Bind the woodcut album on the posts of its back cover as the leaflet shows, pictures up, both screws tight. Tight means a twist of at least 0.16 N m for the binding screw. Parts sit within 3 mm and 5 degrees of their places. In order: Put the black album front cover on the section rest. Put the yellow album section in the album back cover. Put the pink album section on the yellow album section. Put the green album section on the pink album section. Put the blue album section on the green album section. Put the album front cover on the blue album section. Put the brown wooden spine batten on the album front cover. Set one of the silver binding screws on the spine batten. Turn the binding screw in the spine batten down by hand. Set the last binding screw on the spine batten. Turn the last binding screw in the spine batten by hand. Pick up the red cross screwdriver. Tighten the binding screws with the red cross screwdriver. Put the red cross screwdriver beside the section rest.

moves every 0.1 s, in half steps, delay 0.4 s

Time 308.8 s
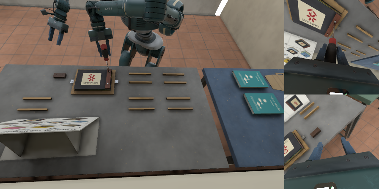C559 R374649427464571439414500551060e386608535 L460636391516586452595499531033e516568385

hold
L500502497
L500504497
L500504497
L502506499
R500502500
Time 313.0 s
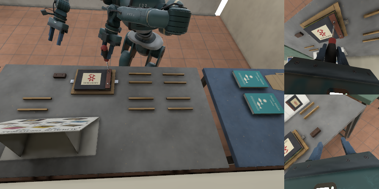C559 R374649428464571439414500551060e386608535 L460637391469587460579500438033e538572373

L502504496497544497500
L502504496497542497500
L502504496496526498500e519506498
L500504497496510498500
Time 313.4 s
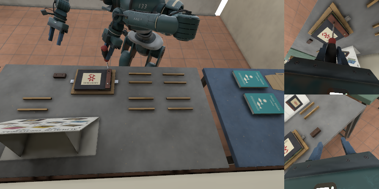C559 R374649428464571439414500551060e386608535 L460637391458586472557500418032e546575370

hold
hold
L502504496497514500500
L502504496497526500500
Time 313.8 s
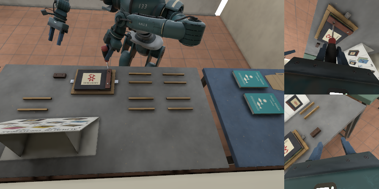C559 R374649428464571439414500551060e386608535 L460637391453586482537501407032e553579368

L502504499496532498500
L500504500497534497500
L500504500499524498500
hold
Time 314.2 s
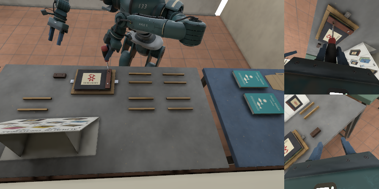C559 R374649428464571439414500551060e386608535 L460637391452586484532500405033e553579368

hold
L498502501500492500500
L500500500500480500500
L500500500500484500500
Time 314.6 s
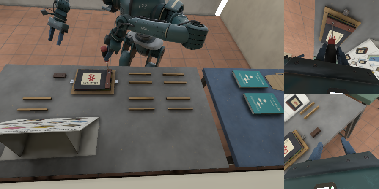C559 R374649427464571439414500551060e386608535 L460637391451586491516499401033e556582367

L500496500
L500490500
L500486500502498499500
L502484499503492497500
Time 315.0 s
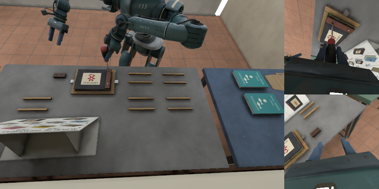C559 R374649427464571439414500551060e386608535 L460637391452586487524499403033e555581368

L502482493505486496500
L504488486506474495500e489478509
L508494481508460491500
L511498478510452490500
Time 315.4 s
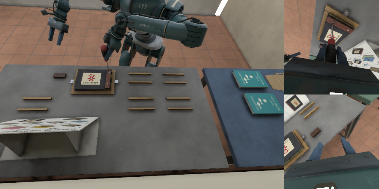C559 R374649427464571439414500551060e386608535 L460635391453587486526499404033e555580368

L509498477508450491500
L509498477505450491500
L511498475504450492500e475478513
L511498475502448493500e476476515
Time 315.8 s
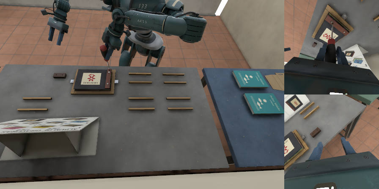C559 R374649427464571439414500551060e386608535 L461633387461590481548502412033e553576370

L509498477501448494500
L509496477499448496500
L511496475495448497500
R500500500500502497500 L512496477493448498500
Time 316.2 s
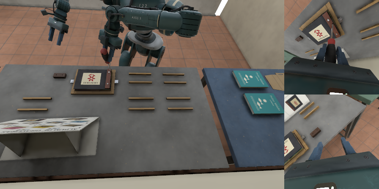C559 R374649427464571439414500551060e386608535 L463633382476593472577501436033e547572372

L511498478492450499500e471482516
R500500500500500500500 L509496477489450499500e470482517
L509496477489450499500e470486517
L509496477487452500500
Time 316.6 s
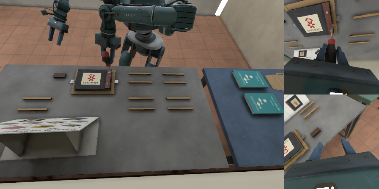C559 R374649427464571439414500551060e386608535 L465632377492593464596497471033e542569374

L509496480486456501500
L507496486487466503500
L505498491491478502500
hold
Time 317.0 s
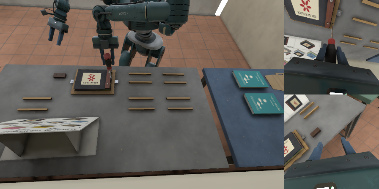C559 R374649427464571439414500551060e386608535 L467632372508590457600496509033e536566378

hold
L500500500500500500500
hold
hold
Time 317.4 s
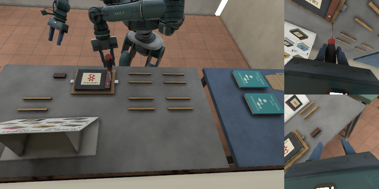C559 R374649427464571439414500551060e386608535 L469631369516586452595499531033e531564380

L496500501
L493502501502502499500
L488504502503506497500
L484506503503508497500
L480508504502508496500
L477508503502508496500
L477506503505508496500
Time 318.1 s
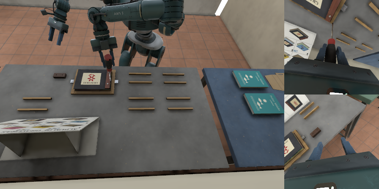C559 R374649427464571439414500551060e386608535 L468631369517586453595498531033e530565380

L481506502503508497500
L486504501502506499500
L490502500502504499500
L496502501
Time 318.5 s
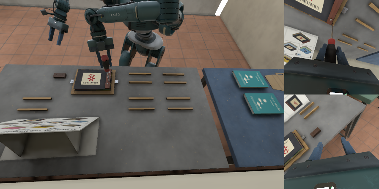C559 R374649427464571439414500551060e386608535 L464633370516587453597495525033e527566380

hold
L500500500
hold
hold
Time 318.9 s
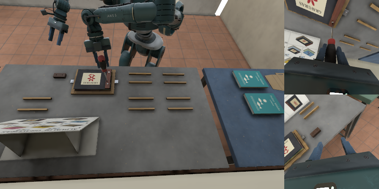C559 R374649427464571439414500551060e386608535 L460634370516588455598493520033e524568381

L500500500
L502502499
L502506496
L502508496
L502508496
L502508496
L502506496
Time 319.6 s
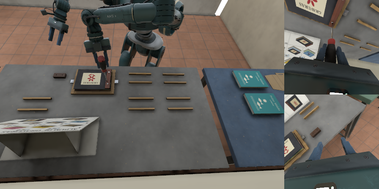C559 R374649427464571439414500551060e386608535 L460634370516588455598493520033e524568380

L502504496
L500502497
hold
hold
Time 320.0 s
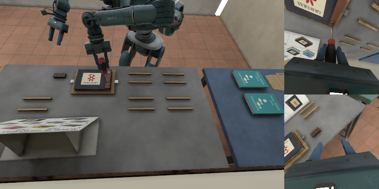C559 R374649427464571439414500551060e386608535 L461636369516588455598493520033e524569380

L500502500
hold
L500504497
L502504496
hold
L502504499
hold
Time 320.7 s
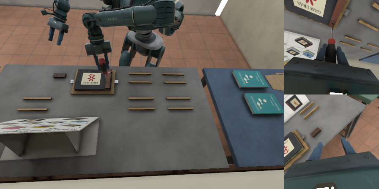C559 R374649428464571439414500551060e386608535 L461637369516588455598493520033e524570379

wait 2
L500504500
hold
L500504500500504500500
L500504500500518500500e510494500
L500504500502534499500
L500504500502540499500
L500504500502542499500
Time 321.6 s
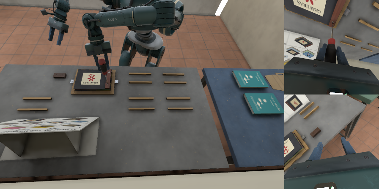C559 R374649428464571439414500551060e386608535 L461637368516588455598493520033e524570379

L500504500500542497500
L500504500500542497500
L500504500500542497500e534500490
L503504500500540497500
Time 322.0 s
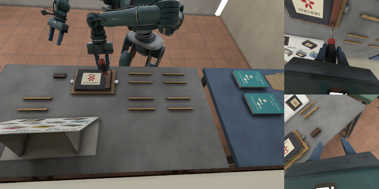C559 R374649428464571439414500551060e386608535 L461637368506588452600494500033e529569378

L503504500500526497500
hold
hold
L503504500501516494500
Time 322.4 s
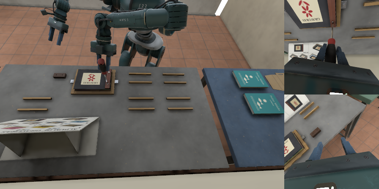C559 R374649427464571439414500551060e386608535 L460637368490587453595494469033e536569375

L503504500499534496500
L504504499500542497500
L504506499499542496500
L503506497499542496500
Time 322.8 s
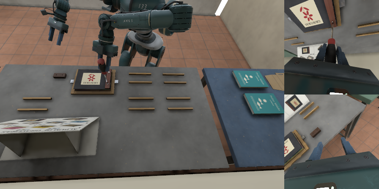C559 R374649428464571439414500551060e386608535 L460637368484587454591495459033e539570374

L503506497498542494500e531510493
L505506496498542494500
L505506496496540495500
L505506496497524497500
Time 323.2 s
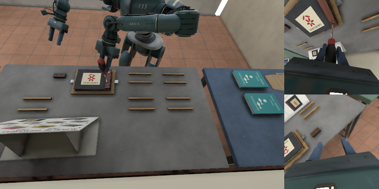C559 R374649428464571439414500551060e386608535 L460637368472587460576495435033e547573372

hold
L503504497496502495500
hold
hold
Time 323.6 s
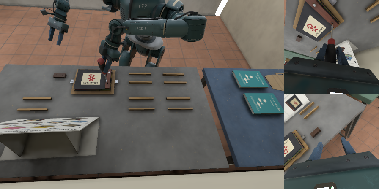C559 R374649428464571439414500551060e386608535 L460637369461587471553495415033e554576370

L502504496497514497500
L502504496497528497500
L502504496497534497500
L503504497496532495500
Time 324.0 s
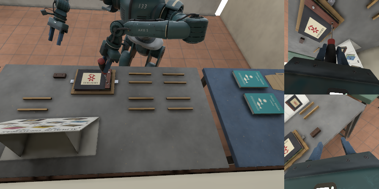C559 R374649428464571439414500551060e386608535 L460637369460587472549495413033e555577369

L502504496496520495500
hold
L503504495496502498500
hold
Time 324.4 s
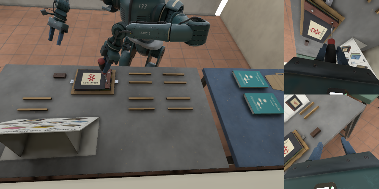C559 R374649428464571439414500551060e386608535 L460637369456587480534495406033e558579368

hold
L502504496497514497500
L502504496497530497500e509508498
L502504496496536498500
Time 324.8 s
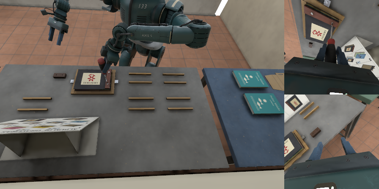C559 R374649428464571439414500551060e386608535 L460637369455588483525495403033e559581368

L502504496495534497500
L502504496495522497500
hold
hold
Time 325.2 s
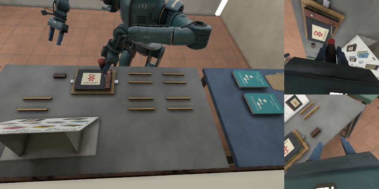C559 R374649428464571439414500551060e386608535 L460637369453588488515495401033e561582368

L502504496496514498500
L502506496496526498500
L502506496496532498500
L500506497496532498500
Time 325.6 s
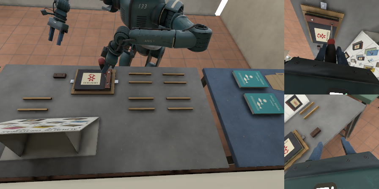C559 R374649428464571439414500551060e386608535 L460637369452588495500495400033e562584367

L502504499499522498500
hold
hold
L500504500497522497500
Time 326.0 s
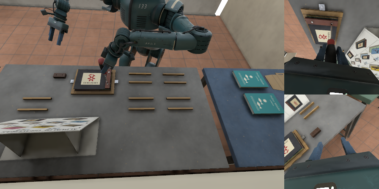C559 R374649428464571439414500551060e386608535 L460637369451587501487494401033e562587366

L500506500497538497500
L500506500499530498500e492510496
hold
hold
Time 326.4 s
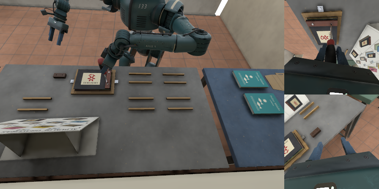C559 R374649428464571439414500551060e386608535 L460637369451587505478493403033e562588366

hold
L502504499499492498500
L502504499499482498500
L502502499500484497500
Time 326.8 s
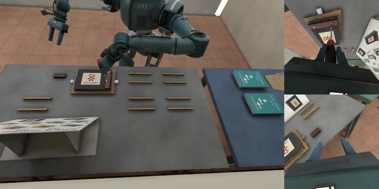C559 R374649428464571439414500551060e386608535 L460637369453587513463493408032e561590365

L500500500
L500494500
L500486500
L500472500
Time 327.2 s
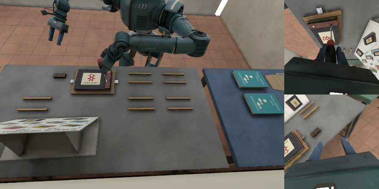C559 R374649428464571439414500551060e386608535 L460637369452587510468493405032e562589366

L500464500
L506460495496502498500e501476507
L517464489493504495500
L538484474484506487500
